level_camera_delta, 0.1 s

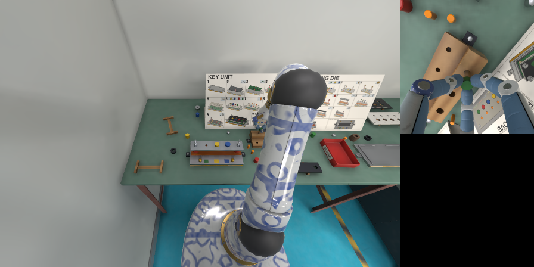R 318 606 508, 0 100 0, -3 0 100, 13, tips 0 -15 146, 12 7 146, -12 7 146. Base. Camera 687, 0 79 61, 100 0 0

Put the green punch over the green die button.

R500473500500500500487t500510495i487493493m512493493 B500500500
